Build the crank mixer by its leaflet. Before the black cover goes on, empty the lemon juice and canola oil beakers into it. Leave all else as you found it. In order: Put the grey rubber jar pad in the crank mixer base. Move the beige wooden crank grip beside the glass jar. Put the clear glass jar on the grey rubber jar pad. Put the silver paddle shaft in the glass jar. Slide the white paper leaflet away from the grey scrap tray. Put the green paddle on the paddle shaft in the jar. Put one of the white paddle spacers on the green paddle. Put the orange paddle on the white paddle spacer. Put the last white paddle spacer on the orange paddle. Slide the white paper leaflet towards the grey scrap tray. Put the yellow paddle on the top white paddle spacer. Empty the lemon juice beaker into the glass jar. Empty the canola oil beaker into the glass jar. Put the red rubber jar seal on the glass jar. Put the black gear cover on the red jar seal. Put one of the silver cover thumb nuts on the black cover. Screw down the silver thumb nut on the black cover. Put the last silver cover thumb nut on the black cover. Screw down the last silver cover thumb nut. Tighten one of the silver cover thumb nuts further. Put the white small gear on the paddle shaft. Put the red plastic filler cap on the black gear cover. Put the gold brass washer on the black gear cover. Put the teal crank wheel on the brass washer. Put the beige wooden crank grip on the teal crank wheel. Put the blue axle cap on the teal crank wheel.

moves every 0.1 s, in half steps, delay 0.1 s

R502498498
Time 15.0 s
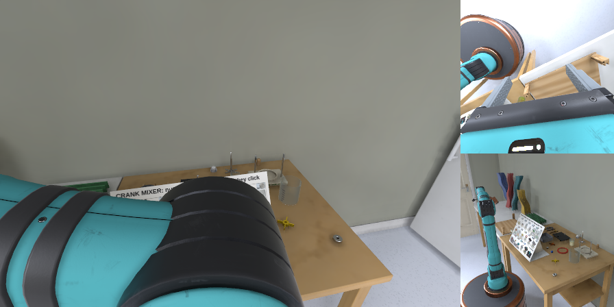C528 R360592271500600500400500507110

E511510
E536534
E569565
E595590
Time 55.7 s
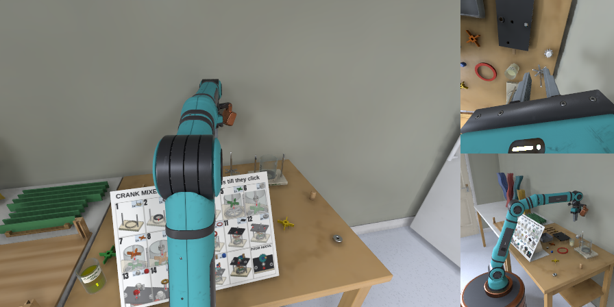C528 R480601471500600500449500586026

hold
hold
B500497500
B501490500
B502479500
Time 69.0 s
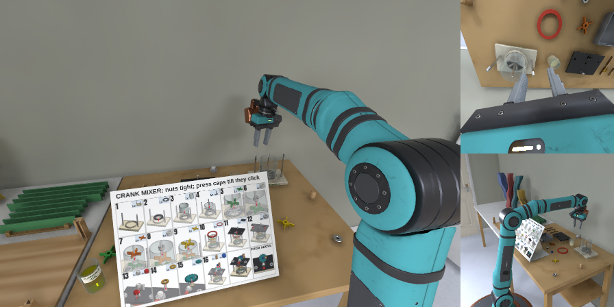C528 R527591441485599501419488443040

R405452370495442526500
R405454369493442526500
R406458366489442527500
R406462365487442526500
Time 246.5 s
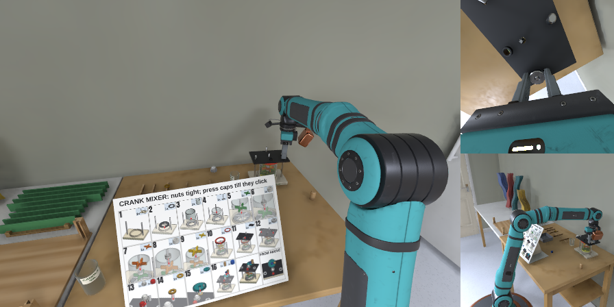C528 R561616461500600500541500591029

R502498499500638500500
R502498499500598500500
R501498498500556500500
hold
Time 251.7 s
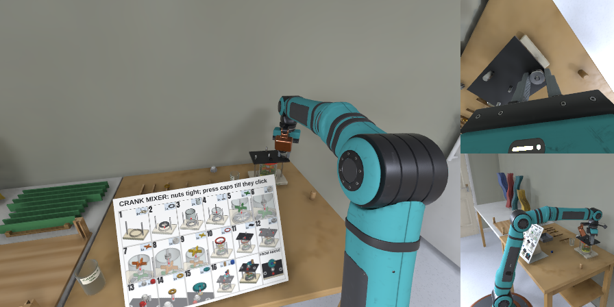C528 R561616461500600500593500464029

R499498498500524500500
R499498498500568500500
R499498498500608500500
R499498498500636500500
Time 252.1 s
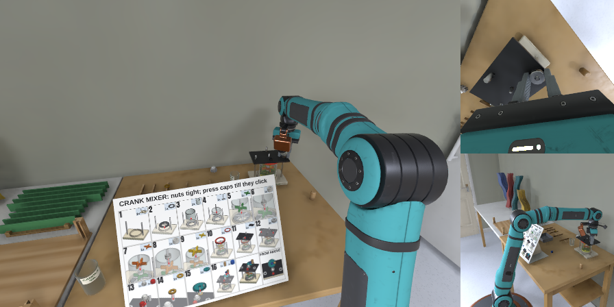C528 R561616461500600500589500454029

R500498497500646500500
R501498499500650500500
R501498498500650500500
R501498498500652500500
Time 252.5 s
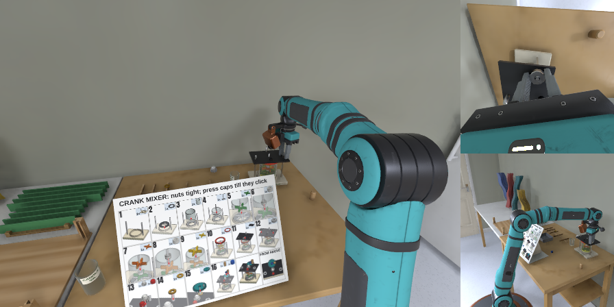C528 R561616461500600500526500403029

R500498498500652500500
R500498498500652500500
R500498498500652500500
R500498500500652500500
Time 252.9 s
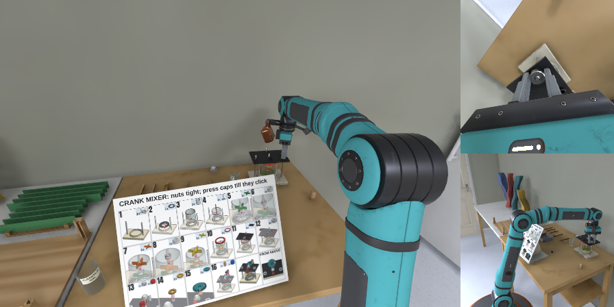C528 R561616461500600500457500410029

R500498500500652500500
R500498500500652500500
R500498500500652500500
R500498500500652500500
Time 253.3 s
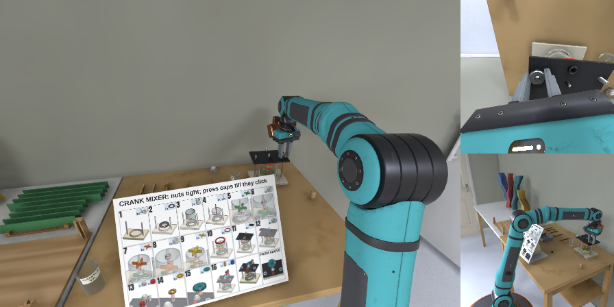C528 R561616461500600500405500468029

R500498500500652500500
R500498500500652500500
R500498500502652499500
R500498500501652497500
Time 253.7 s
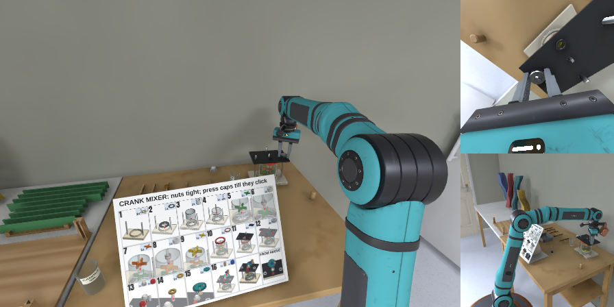C528 R561616461499600500411500546029

R502498499500652497500
R501498498500652500500
R501498498500652500500
R501498498500652500500
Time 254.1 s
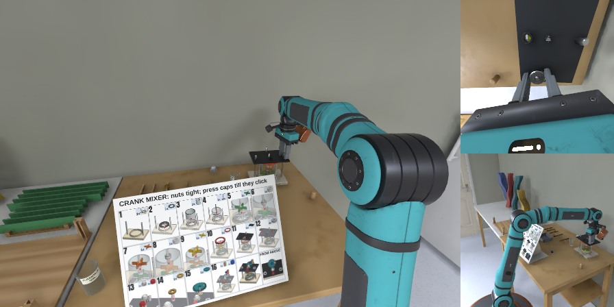C528 R561616461500600500482500598029

R500498498500652500500
R500498498500652500500
R502498499500652500500
R502498499500638500500
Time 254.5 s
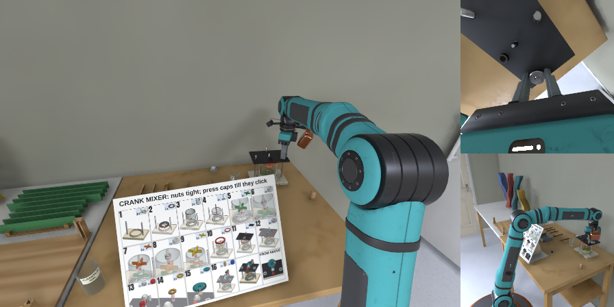C528 R561616461500600500550500587029

R502498499500598500500
R501498498500556500500
hold
hold
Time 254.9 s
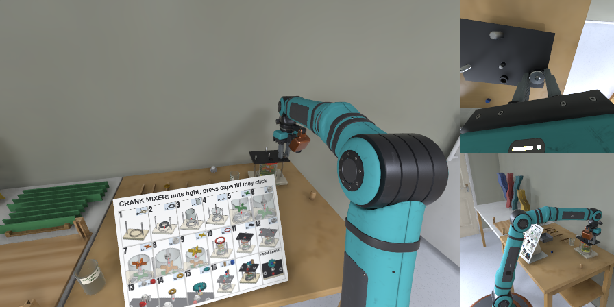C528 R561616461500600500590500543029

hold
hold
hold
R501498498500500500515
